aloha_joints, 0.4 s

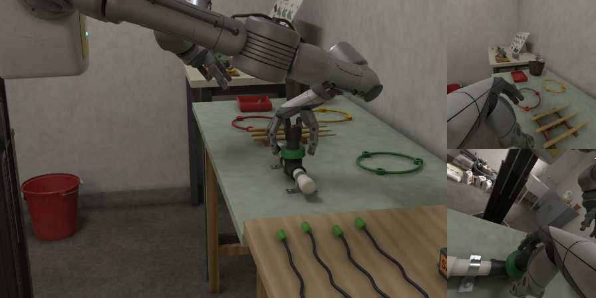R joints 65 28 -74 53 -68 87 63, 589 -62 74, 1 1 -100, -85 53 0, 66, tips 12 10 133, 27 91 136, 7 92 136, -11 45 64. L joints 95 49 -118 134 -136 98 26, 499 260 178, 60 -11 -79, -19 -98 0, 74, tips 11 -6 134, 26 -96 135, 7 -96 135, -11 -43 71. Torso joints 766. Camera 150 -1342 500, 20 93 -30, 98 -21 -2
[1.658, 0.859, -2.055, 2.335, -2.368, 1.702, 0.446, 0.72, 0.011, -0.006, 0.134, 0.026, -0.096, 0.135, 0.007, -0.096, 0.135, -0.011, -0.043, 0.071, 1.132, 0.493, -1.290, 0.930, -1.191, 1.524, 1.104, 0.63, 0.012, 0.010, 0.133, 0.027, 0.091, 0.136, 0.007, 0.092, 0.136, -0.011, 0.045, 0.064, 0.766]

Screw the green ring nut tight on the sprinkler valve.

[1.658, 0.859, -2.055, 2.337, -2.369, 1.702, 0.446, 0.72, 0.011, -0.006, 0.134, 0.026, -0.096, 0.136, 0.007, -0.096, 0.135, -0.011, -0.043, 0.071, 1.296, 0.310, -1.493, 0.768, -1.375, 1.822, 0.361, 0.62, 0.012, 0.010, 0.134, 0.025, 0.091, 0.136, 0.007, 0.092, 0.136, -0.011, 0.044, 0.070, 0.766]
